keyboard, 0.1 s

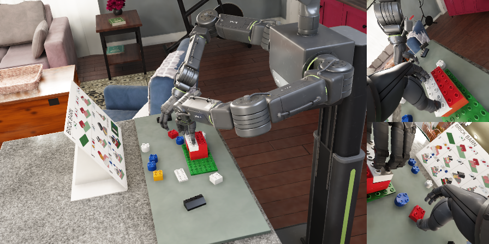R -115 787 1352, 0 100 0, -85 0 -53, 44, tips 13 11 104, 20 68 105, 5 68 105, -9 34 55, -18 32 50. L -41 762 1216, 4 100 1, 18 0 -98, 55, tips 12 -4 104, 17 -72 105, 3 -72 105, -10 -75 102, -23 -76 92. Base. Camera 853, -5 50 87, 100 9 0

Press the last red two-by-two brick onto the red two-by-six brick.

L> r4 thumb 0 -1 0 middle 0 -1 1
